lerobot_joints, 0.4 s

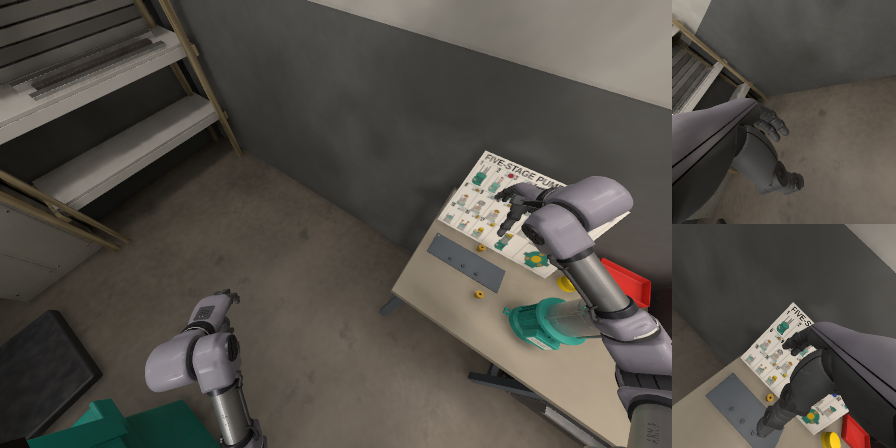R joints 7 60 121 38 -89 54, 474 -491 1066, 0 3 -100, 87 -50 -2, 96, tips 15 -12 123, 26 106 124, 5 106 125, -11 40 66, -27 37 59. L joints -15 -8 140 -7 -88 -9, 346 262 915, -1 6 -100, -100 2 1, 59, tips 15 -10 125, 24 -84 126, 5 -84 125, -14 -85 122, -36 -84 109. Torso joints 478. Base. Camera 225 -9 1574, 48 -7 -87, -14 -99 0
{"right_j1.pos": 6.7, "right_j2.pos": 60.3, "right_j3.pos": 121.3, "right_j4.pos": 37.9, "right_j5.pos": -89.2, "right_j6.pos": 53.8, "right_grip.pos": 100, "right_thumb_x.pos": 14.7, "right_thumb_y.pos": -12.2, "right_thumb_z.pos": 123.0, "right_index_x.pos": 26.0, "right_index_y.pos": 106.0, "right_index_z.pos": 124.1, "right_middle_x.pos": 5.0, "right_middle_y.pos": 106.4, "right_middle_z.pos": 125.4, "right_ring_x.pos": -11.3, "right_ring_y.pos": 40.2, "right_ring_z.pos": 65.7, "right_little_x.pos": -27.0, "right_little_y.pos": 37.4, "right_little_z.pos": 59.3, "left_j1.pos": -15.0, "left_j2.pos": -7.7, "left_j3.pos": 140.0, "left_j4.pos": -6.7, "left_j5.pos": -88.3, "left_j6.pos": -8.7, "left_grip.pos": 62, "left_thumb_x.pos": 15.2, "left_thumb_y.pos": -9.7, "left_thumb_z.pos": 124.7, "left_index_x.pos": 23.9, "left_index_y.pos": -84.2, "left_index_z.pos": 125.8, "left_middle_x.pos": 5.0, "left_middle_y.pos": -84.1, "left_middle_z.pos": 125.1, "left_ring_x.pos": -14.2, "left_ring_y.pos": -84.8, "left_ring_z.pos": 121.6, "left_little_x.pos": -35.9, "left_little_y.pos": -84.3, "left_little_z.pos": 109.4, "t1.pos": 478.0, "forward.pos": 0.0, "left.pos": 0.0, "turn_left.pos": 0.0}

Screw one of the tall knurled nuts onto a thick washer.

{"right_j1.pos": 9.3, "right_j2.pos": 54.6, "right_j3.pos": 114.0, "right_j4.pos": 36.3, "right_j5.pos": -85.1, "right_j6.pos": 42.3, "right_grip.pos": 78, "right_thumb_x.pos": 14.8, "right_thumb_y.pos": 1.0, "right_thumb_z.pos": 123.9, "right_index_x.pos": 24.1, "right_index_y.pos": 86.9, "right_index_z.pos": 125.3, "right_middle_x.pos": 5.0, "right_middle_y.pos": 90.6, "right_middle_z.pos": 125.3, "right_ring_x.pos": -11.4, "right_ring_y.pos": 40.6, "right_ring_z.pos": 65.2, "right_little_x.pos": -27.3, "right_little_y.pos": 37.4, "right_little_z.pos": 59.4, "left_j1.pos": -14.9, "left_j2.pos": -7.7, "left_j3.pos": 140.0, "left_j4.pos": -6.7, "left_j5.pos": -88.3, "left_j6.pos": -8.7, "left_grip.pos": 62, "left_thumb_x.pos": 15.3, "left_thumb_y.pos": -9.4, "left_thumb_z.pos": 124.7, "left_index_x.pos": 23.6, "left_index_y.pos": -84.4, "left_index_z.pos": 125.8, "left_middle_x.pos": 5.0, "left_middle_y.pos": -84.2, "left_middle_z.pos": 125.1, "left_ring_x.pos": -14.4, "left_ring_y.pos": -84.6, "left_ring_z.pos": 121.6, "left_little_x.pos": -35.5, "left_little_y.pos": -84.4, "left_little_z.pos": 109.4, "t1.pos": 478.0, "forward.pos": -0.1, "left.pos": 0.0, "turn_left.pos": 0.0}
